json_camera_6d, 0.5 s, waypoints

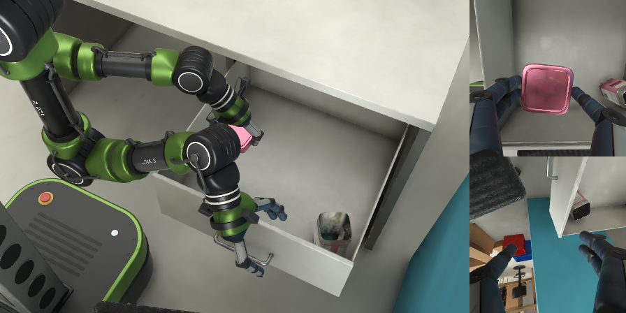R 62 162 995, 55 51 66, 33 -86 39, 98, tips 0 -58 145, 12 57 147, -12 57 147. L 7 -55 1226, 13 39 91, 85 43 -30, 75, tips 0 44 145, 12 -47 146, -12 -48 146. Camera 1213, -1 -56 -83
{"right": {"position": [0.062, 0.162, 0.995], "rotation": [-0.767, 0.001, 0.642, 0.329, -0.859, 0.394], "gripper": 0.098, "thumb": [0.000, -0.058, 0.145], "index": [0.012, 0.057, 0.147], "middle": [-0.012, 0.057, 0.147]}, "left": {"position": [0.007, -0.055, 1.226], "rotation": [0.510, -0.815, 0.275, 0.850, 0.429, -0.304], "gripper": 0.075, "thumb": [0.000, 0.044, 0.145], "index": [0.012, -0.047, 0.146], "middle": [-0.012, -0.048, 0.146]}}

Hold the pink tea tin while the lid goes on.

{"right": {"position": [0.143, 0.100, 1.124], "rotation": [-0.741, 0.110, 0.662, 0.314, -0.815, 0.487], "gripper": 0.098, "thumb": [0.000, -0.058, 0.146], "index": [0.012, 0.057, 0.147], "middle": [-0.012, 0.057, 0.147]}, "left": {"position": [-0.026, -0.160, 1.193], "rotation": [0.840, -0.536, 0.084, 0.502, 0.709, -0.496], "gripper": 0.060, "thumb": [0.000, 0.009, 0.136], "index": [0.012, -0.016, 0.141], "middle": [-0.012, -0.018, 0.142]}}
